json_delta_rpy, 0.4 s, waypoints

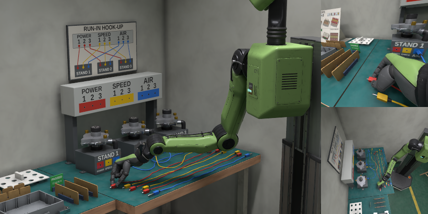R 559 -314 20, 49 32 -81, 55 -84 0, 1, tips 11 36 123, 16 58 126, 6 45 63, -11 43 56. Base. Camera 863 1561 733, -25 -95 -21, -97 25 -1

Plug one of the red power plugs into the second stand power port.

{"arm": {"position": {"x": -1.2, "y": -0.9, "z": -2.6}, "rotation": {"roll": 0.1, "pitch": 0.1, "yaw": -0.2}, "grip": 0.00, "thumb": {"thumb_x": 5.1, "thumb_y": 14.7, "thumb_z": -4.8}, "index": {"index_x": 2.4, "index_y": -14.5, "index_z": -5.1}, "middle": {"middle_x": 0.0, "middle_y": 0.1, "middle_z": 0.0}, "ring": {"ring_x": 0.0, "ring_y": 0.0, "ring_z": -0.1}}, "base": {"forward": 0.2, "left": 0.0, "turn_left": 0.0}}
